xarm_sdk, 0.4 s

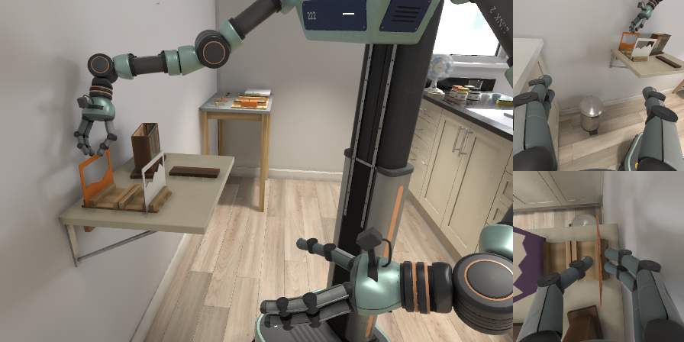R 671 -292 151, 25 40 -88, 85 -52 0, 16, tips 0 -16 145, 12 17 146, -12 16 147. L 427 363 146, 62 -74 -26, -75 -65 5, 126, tips 0 75 145, 12 -74 147, -12 -74 147. Base. Camera 641 666 469, -41 -82 -40, -90 44 3
right.set_servo_cartesian([671.1, -291.9, 151.2, -179.9, -28.0, 58.3])
right.set_gripper_position(106)
right.move_thumb(0.0, -16.5, 145.3)
right.move_index(11.5, 17.0, 146.3)
right.move_middle(-11.5, 15.8, 146.7)
left.set_servo_cartesian([427.2, 362.7, 145.9, 168.3, -74.9, -37.7])
left.set_gripper_position(850)
left.move_thumb(0.0, 75.1, 145.4)
left.move_index(11.5, -74.1, 146.5)
left.move_middle(-11.5, -74.1, 146.5)
base.move(0.0, 0.0, 0.0)

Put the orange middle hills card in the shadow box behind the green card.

right.set_servo_cartesian([671.6, -292.0, 137.9, -180.0, -27.9, 58.3])
right.set_gripper_position(9)
right.move_thumb(0.0, -8.3, 145.3)
right.move_index(11.5, 10.6, 146.4)
right.move_middle(-11.5, 7.8, 146.8)
left.set_servo_cartesian([427.1, 362.5, 146.1, 168.5, -74.9, -37.9])
base.move(-0.1, 0.0, 0.0)
